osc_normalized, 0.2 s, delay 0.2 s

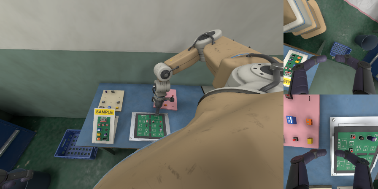R 264 -338 55, -1 0 -100, -70 71 1, 19, tips 0 -18 130, 0 18 131. L 320 288 200, 0 0 -100, 31 95 0, 19, tips 0 18 130, 0 -17 130. Base. Head -40 53. Camera 74 -48 660, 46 -39 -80, -64 -77 0

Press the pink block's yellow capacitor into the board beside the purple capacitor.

[0.062, -0.093, -0.024, -0.001, -0.005, -0.023, 0.70, 0.000, 0.000, 0.000, 0.000, 0.000, 0.000, 0.000, 0.000, 0.000, 0.000, 0.000, 0.000, 0.69, 0.000, 0.000, 0.000, 0.000, 0.000, 0.000, 0.000, 0.000, 0.000, 0.000, 0.000]
